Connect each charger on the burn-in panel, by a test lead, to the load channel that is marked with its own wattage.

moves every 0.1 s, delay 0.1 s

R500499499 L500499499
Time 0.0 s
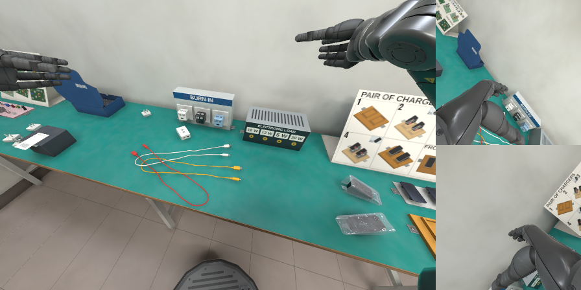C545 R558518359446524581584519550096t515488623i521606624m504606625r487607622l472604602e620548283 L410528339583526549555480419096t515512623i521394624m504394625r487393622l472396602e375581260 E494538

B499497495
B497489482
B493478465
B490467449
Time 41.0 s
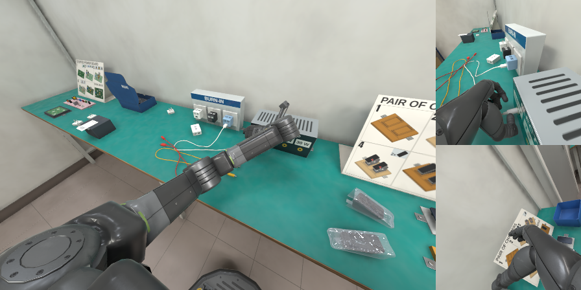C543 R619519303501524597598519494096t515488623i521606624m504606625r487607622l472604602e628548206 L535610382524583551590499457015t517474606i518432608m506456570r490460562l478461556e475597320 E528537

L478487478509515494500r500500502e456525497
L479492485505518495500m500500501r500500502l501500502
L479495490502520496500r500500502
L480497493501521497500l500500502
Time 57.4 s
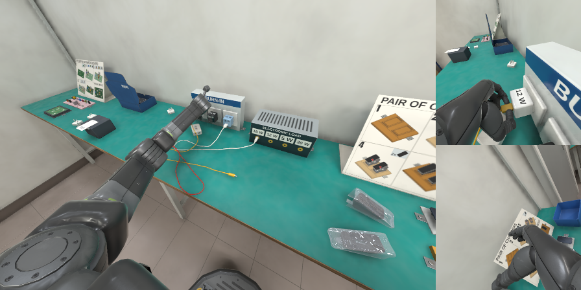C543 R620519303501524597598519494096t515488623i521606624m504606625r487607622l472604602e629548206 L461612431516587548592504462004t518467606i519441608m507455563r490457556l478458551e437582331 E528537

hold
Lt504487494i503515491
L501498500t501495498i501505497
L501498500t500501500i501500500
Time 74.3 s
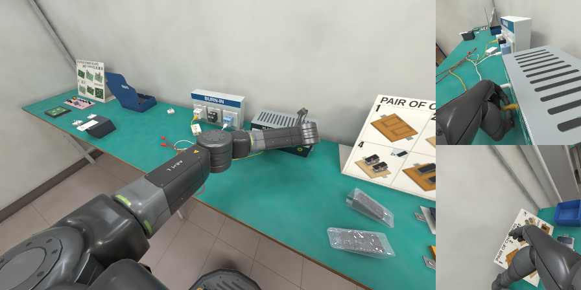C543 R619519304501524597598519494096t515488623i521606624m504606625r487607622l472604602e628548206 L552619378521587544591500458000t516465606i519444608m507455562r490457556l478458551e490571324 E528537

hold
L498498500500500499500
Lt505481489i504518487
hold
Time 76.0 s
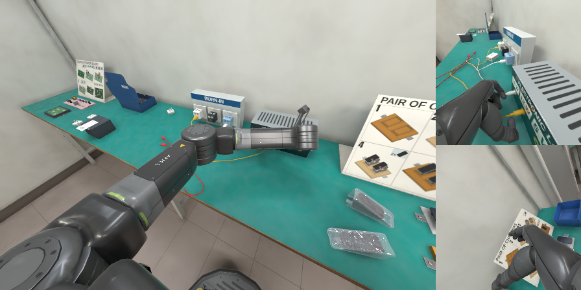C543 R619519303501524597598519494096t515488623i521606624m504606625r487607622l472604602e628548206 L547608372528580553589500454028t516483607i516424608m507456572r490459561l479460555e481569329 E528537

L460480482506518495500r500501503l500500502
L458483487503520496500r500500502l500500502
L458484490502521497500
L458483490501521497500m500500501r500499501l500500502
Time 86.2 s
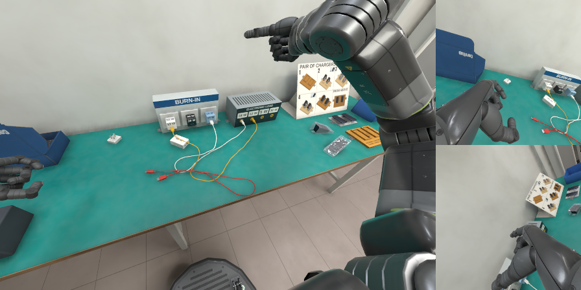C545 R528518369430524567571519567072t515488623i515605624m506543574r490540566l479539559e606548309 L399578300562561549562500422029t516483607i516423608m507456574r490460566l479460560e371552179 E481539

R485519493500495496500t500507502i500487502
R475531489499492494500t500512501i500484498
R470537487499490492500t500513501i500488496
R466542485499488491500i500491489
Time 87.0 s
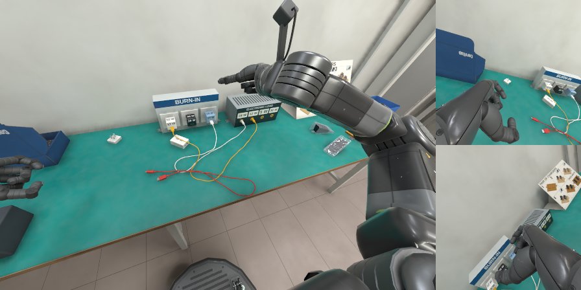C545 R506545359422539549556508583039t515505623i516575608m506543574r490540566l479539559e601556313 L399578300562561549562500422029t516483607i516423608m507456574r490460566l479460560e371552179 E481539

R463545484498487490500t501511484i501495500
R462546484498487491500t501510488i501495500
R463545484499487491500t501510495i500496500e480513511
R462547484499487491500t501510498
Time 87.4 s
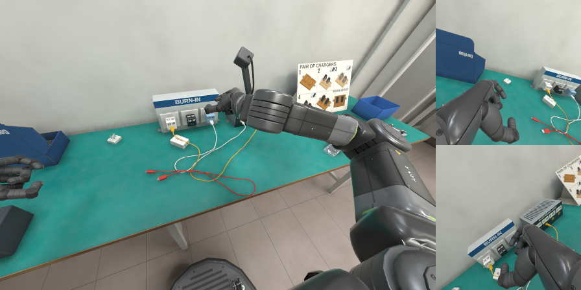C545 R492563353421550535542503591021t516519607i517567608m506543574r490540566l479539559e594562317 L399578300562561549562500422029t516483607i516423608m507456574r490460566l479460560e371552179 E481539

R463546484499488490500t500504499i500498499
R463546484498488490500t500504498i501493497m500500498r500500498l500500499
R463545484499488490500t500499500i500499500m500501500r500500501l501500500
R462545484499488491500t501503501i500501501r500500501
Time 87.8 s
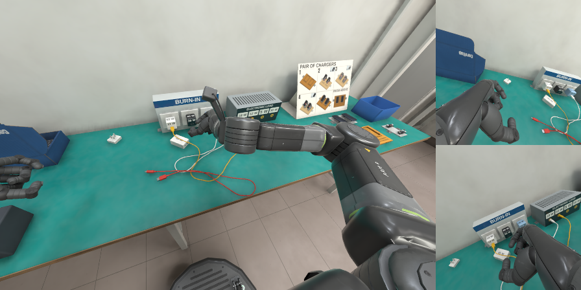C545 R480578347423559523529500596013t517525605i518563606m506543573r490540565l479539559e587566320 L399578300562561549562500422029t516483607i516423608m507456574r490460566l479460560e371552179 E481539

R462546484499488491500t501503500i500499500m500500501r500500501
R463546484499488491500t501509497i502492496m500500497r500500497l500500498
R463545484499487490500t500501500i499500500m500500501r500500499l499500500
R465542485499488491500t500499501i499504502m500500501r500500501l500500501
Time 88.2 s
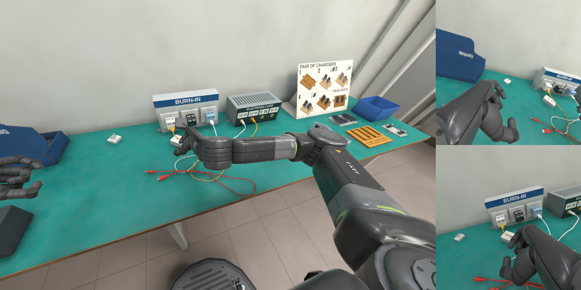C545 R463599340429570509511499599006t518531605i519560605m506543572r490540564l479539558e572574324 L399578300562561549562500422029t516483607i516423608m507456574r490460566l479460560e371552179 E481539

R468538486499490492500
R475530489499492494500r500500501
R482522492499494495500
R491512495
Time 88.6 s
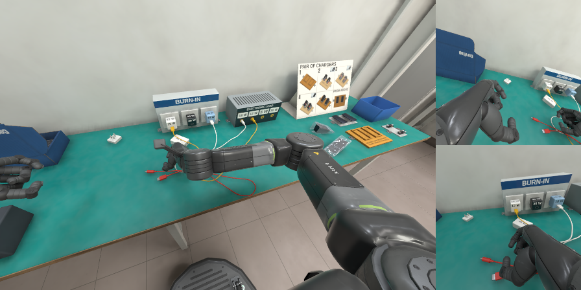C545 R453611335435576500500500600011t517528606i517566608m506543574r490540566l479539560e562579324 L400578300562561549562500422029t516483607i516423608m507456574r490460566l479460560e371552179 E481539

hold
R501500499
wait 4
R502498500
hold
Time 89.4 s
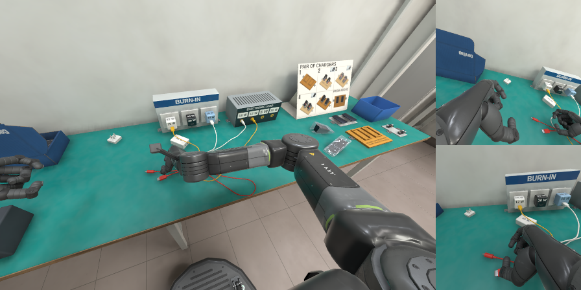C545 R452613334436577499499500600011t517528606i517566608m506543574r490540566l479539560e561579324 L400578300562561549562500422029t516483607i516423608m507456574r490460566l479460560e371552179 E481539

hold
hold
R493503499500499496500
R484509499501499492500
R474516499501498487500
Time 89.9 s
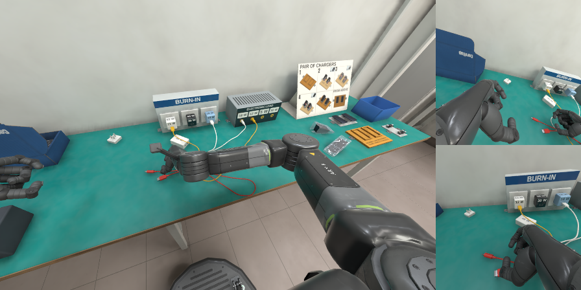C545 R452613335437577499499500600011t517528606i517566608m506543574r490540566l479539560e560579325 L400578300562561549562500422029t516483607i516423608m507456574r490460566l479460560e371552179 E481539

R470520500501498485500
R471520500500499485500
R476519499500499488500
R486517499500500492500
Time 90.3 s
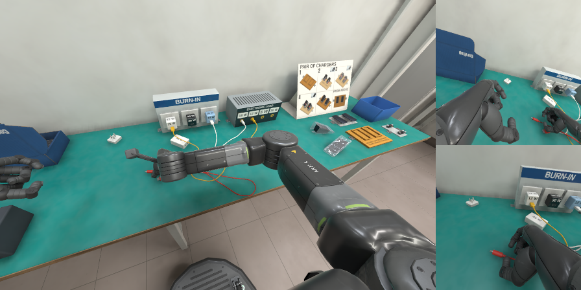C545 R441621334453588498496500600011t517528606i517566608m506543574r490540566l479539560e541577325 L400578300562561549562500422029t516483607i516423608m507456574r490460566l479460560e371552179 E481539

R494515499
R499509500
hold
hold
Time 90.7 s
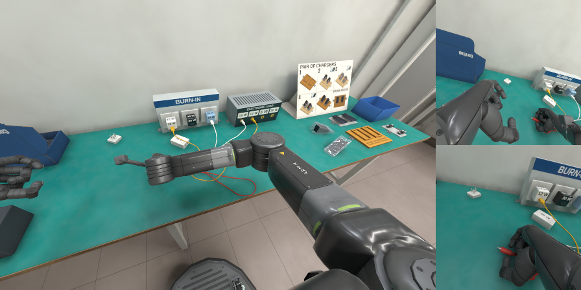C545 R438626334458591498496500600011t518528606i517565608m506543574r490540566l479539560e538578324 L400578300562561549562500422029t516483607i516423608m507456574r490460566l479460560e371552179 E481539

hold
Rt500505500i501495500
hold
hold
Ri500495500
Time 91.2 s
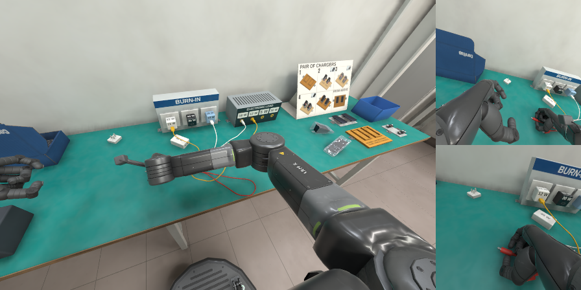C545 R438626334458591498496500600006t518532606i518561608m506543574r490540566l479539560e538578324 L400578300562561549562500422029t516483607i516423608m507456574r490460566l479460560e371552179 E481539

Ri500495500
Rt499502500i500495500
Rt499503500i500497500
Rt500502499i500498499l500500499
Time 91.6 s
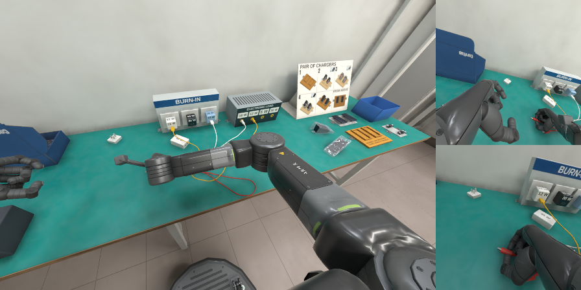C545 R438626335458591498496500600002t518533606i518557608m506543574r490540566l479539560e538578324 L400578300562561549562500422029t516483607i516423608m507456574r490460566l479460560e371552179 E481539

Rt501506497i502493496m500500497r500500497l500500497
Rt501511494i502489493
Rt501509495i502490494m500500497r500500497
Rt500505497i501495497m500500497r500500497l501501498
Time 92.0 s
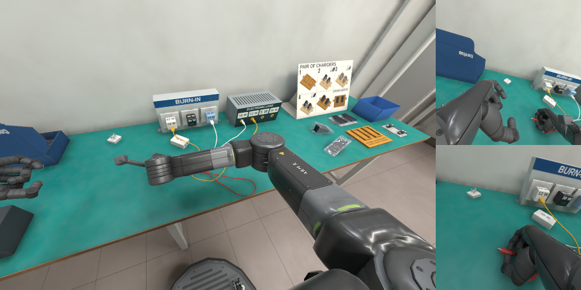C545 R438627334458591498496500600000t518535606i519556607m506543571r490540564l479539557e538578324 L400578300562561549562500422029t516483607i516423608m507456574r490460566l479460560e371552179 E481539

Rt501503498i501497498m500500497l501501498
Rm500500497r500500497l501501498
Rm500500497r500500497l500500498
Rt500503499m500500497l500500498
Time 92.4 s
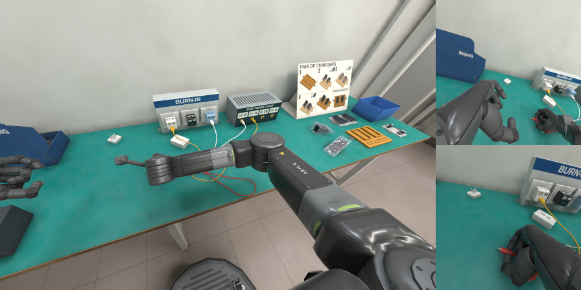C545 R438627334458591498496500600000t518535605i519557607m506543567r490540560l479540555e538578324 L400578300562561549562500422029t516483607i516423608m507456574r490460566l479460560e371552179 E481539

R501492499i500496498m500500497r500501497l500500498
R501480499
R506467502500501500500t500505498i501494498m500501498l500501498
R517460507500504500500
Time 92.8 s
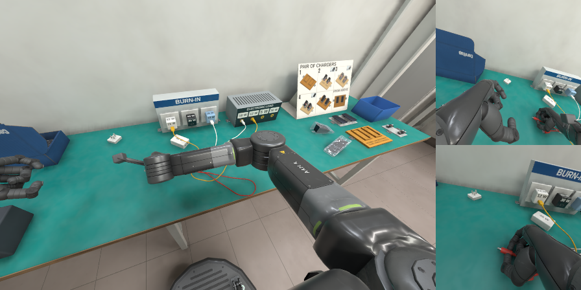C545 R438623334458591498496500600000t518535606i519557607m506543565r490541558l479540553e538577324 L400578300562561549562500422029t516483607i516423608m507456574r490460566l479460560e371552179 E481539

R531463514500507500500m500501498r500501499
R545471521500511500500
R554480525500513500500t501507497i501493496r499501499
R558484526500514500500t501508497i501492496r499501499
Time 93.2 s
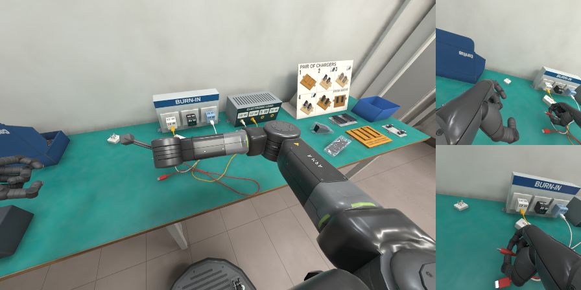C545 R453610342458591504509500600001t518535606i519556608m506545562r490542556l478541551e549569327 L400578300562561549562500422029t516483607i516423608m507456574r490460566l479460560e371552179 E481539

R558487526500514500500t501510495i501491495r500502499
R558487526500514500500t501508496i501492496
R558489527500514500500t501507497i501493497
R558492527500514500500t501505498i501495498
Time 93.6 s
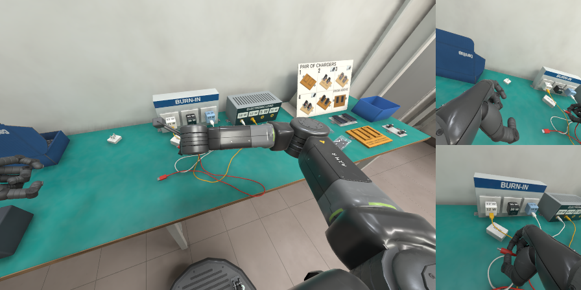C545 R474605352459590511527500596000t518535606i519556608m506545562r490543556l478541551e566566327 L400578300562561549562500422029t516483607i516423608m507456574r490460566l479460560e371552179 E481539

R559495527500514500500
R559497527500514500500i501494497
R559499527500514499500
R558500527500514499500
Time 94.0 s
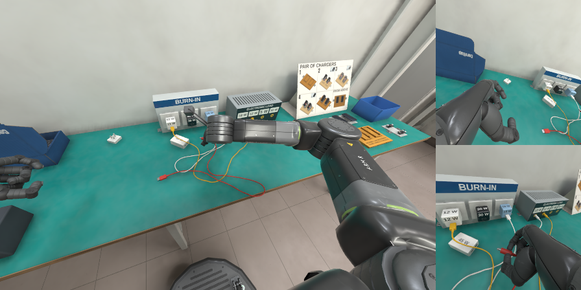C545 R496604362462590518543500590001t518535606i519556608m506545562r490543556l478541551e582565323 L399578300562561549562500422029t516483607i516423608m507456574r490460566l479460560e371552179 E481539

R559500527500515500500
R559499527500515500500
R559499527500515500500
R558499527500514500500
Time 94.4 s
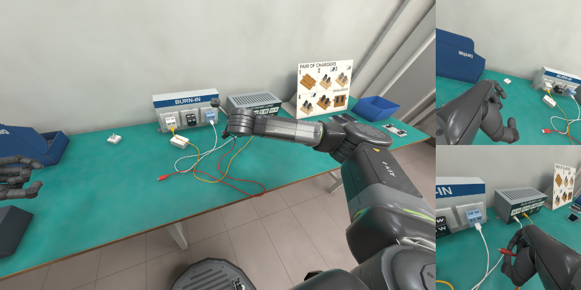C545 R517604373466591525560500580001t518535606i519556608m506545562r490543556l478541551e594564317 L399578300562561549562500422029t516483607i516423608m507456574r490460566l479460560e371552179 E481539

R558500527500514500500
R558499527500514499500
R558499527500515499500
R558499527501515500500
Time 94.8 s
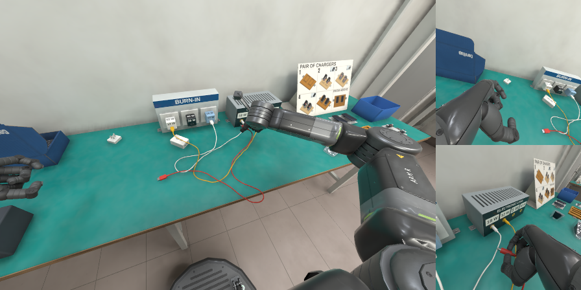C545 R539604383472591531574500568001t518535606i519556608m506545562r490543556l478541551e602562311 L399578300562561549562500422029t516483607i516423608m507456574r490460566l479460560e371552179 E481539

R558502527501514500500e514495489
R557505527500514500500
R557510527500513500500
R555515526500513500500t500506497i501494496
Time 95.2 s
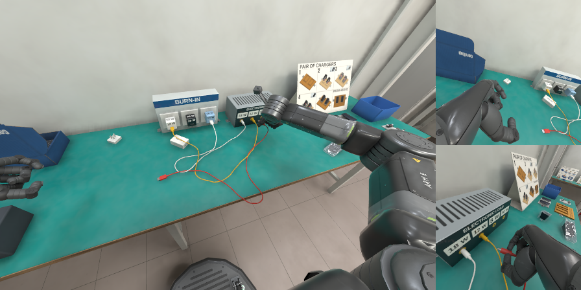C545 R558605393477591535583500555001t518535606i519556608m506545562r490543556l478541551e606561308 L399578300562561549562500422029t516483607i516423608m507456574r490460566l479460560e371552179 E481539

R555519525501512500500t501508496i502492495
R554520525501512500500t501509496i502491495
R548519527500512499500t501510495i502490494
R536517530500511499500t501511494i501489493
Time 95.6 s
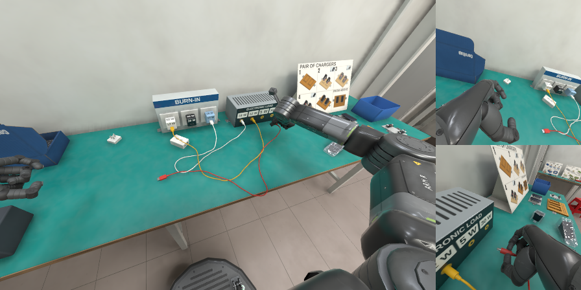C545 R579613402482591538591501542000t518535606i519556608m506545562r490543556l478541551e607563307 L399578300562561549562500422029t516483607i516423608m507456574r490460566l479460560e371552179 E481539

R520512531500508499500t501513493i502488492
R504507528501505500500
R496502521t503514493i497488493
hold
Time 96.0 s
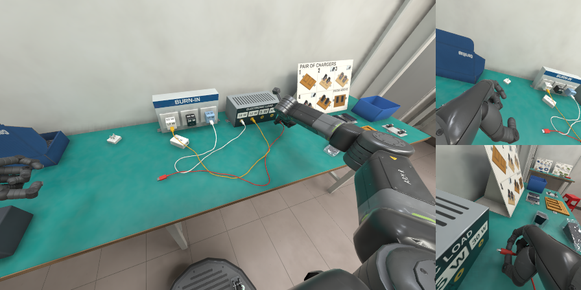C545 R586618414486591540595500532000t517535606i520555607m506545562r490543556l478541551e598566313 L399578300562561549562500422029t516483607i516423608m507456574r490460566l479460560e371552179 E481539

Rt503512494i501489494
Rt503508496i501493496l500501499
R500499499t502506497i500494497
hold
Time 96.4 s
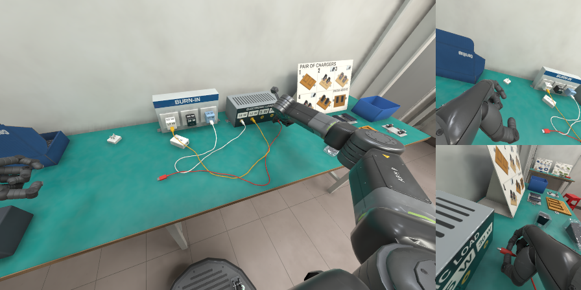C545 R585618415486591540595500532000t519535606i519555608m506545562r490543556l478542550e597566314 L399578300562561549562500422029t516483607i516423608m507456574r490460566l479460560e371552179 E481539

hold
R499499500
hold
hold
